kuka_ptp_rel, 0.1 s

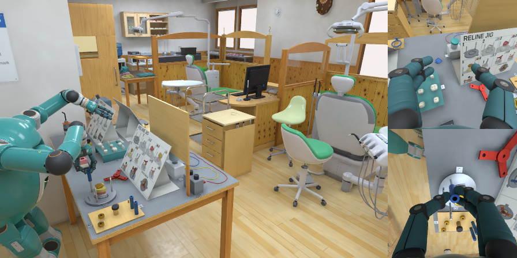R joints 90 59 -60 129 93 -95 66, 358 -122 135, 7 2 -100, 92 39 7, 5, tips 0 -11 145, 12 11 147, -12 12 146. L joints 88 84 -45 138 -118 83 -13, 485 215 312, 82 -5 -57, -3 -100 5, 73, tips 0 46 145, 12 -45 147, -12 -44 147. Torso joints 468. Base. Camera 549 -1422 801, 26 90 -35, 96 -28 -1

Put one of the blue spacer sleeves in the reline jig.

R: PTP_REL {A1 -1.54, A2 -0.25, A3 -0.97, A4 0.34, A5 -2.21, A6 1.02, A7 0.03}
R: GRIP(0.0)
L: GRIP(73.7)
